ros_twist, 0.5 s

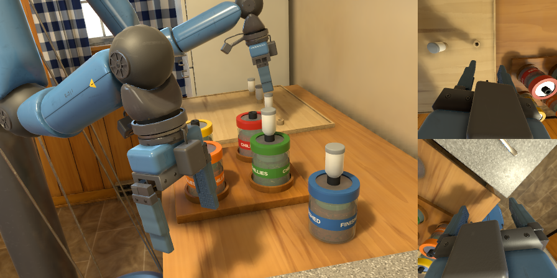R 370 -431 125, 11 -8 -99, -60 -80 0, 94. L 592 138 148, 18 -3 -98, -14 -99 1, 51. Base. Camera 416 -825 410, -1 92 -39, 99 -4 -10

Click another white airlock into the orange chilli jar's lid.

right_twist: {linear: {x: 0.000, y: 0.000, z: 0.000}, angular: {x: 0.00, y: 0.00, z: 0.00}}
right_gripper: {position: 0.094}
left_twist: {linear: {x: 0.038, y: 0.218, z: -0.059}, angular: {x: 0.01, y: 0.00, z: 0.39}}
left_gripper: {position: 0.051}
cmd_vel: {linear: {x: 0.000, y: 0.000}, angular: {z: 0.000}}
